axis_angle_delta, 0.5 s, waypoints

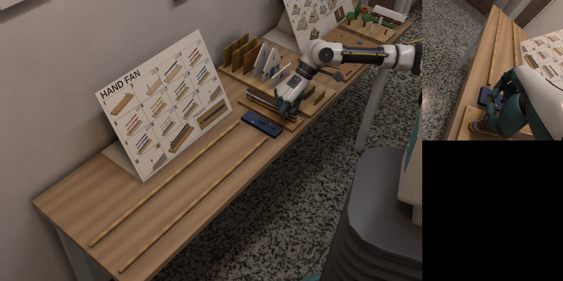R 395 -343 844, 4 7 -100, 50 86 9, 2, tips 18 33 107, 19 57 108, 6 45 64, -10 43 57, -22 41 52. Base. Camera 232 780 1866, 25 -65 -72, -94 -35 0

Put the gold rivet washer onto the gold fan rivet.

position: -0.6 -3.7 0.3; rotation: 0.94 0.29 -0.20 0.1; gripper: 0.0; thumb: 0.0 0.3 -0.2; index: 0.1 -0.4 -0.2; middle: 0.0 0.0 0.0; ring: 0.0 0.0 0.0; little: 0.0 0.0 0.0
base: 0.0 0.0 0.0
